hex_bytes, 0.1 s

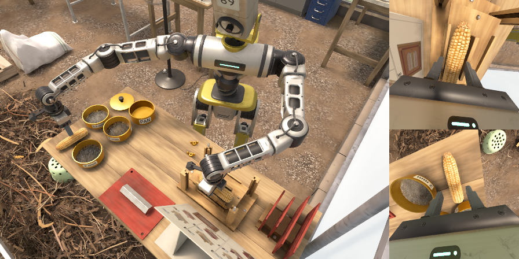R -564 917 713, 0 100 0, -71 0 71, 54. L 88 893 426, 13 98 16, 62 -21 76, 49. Base. Camera 1012, 1 79 62, 100 -1 0

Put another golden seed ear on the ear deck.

8097FD8908018007F581580080080080080080083C800800800
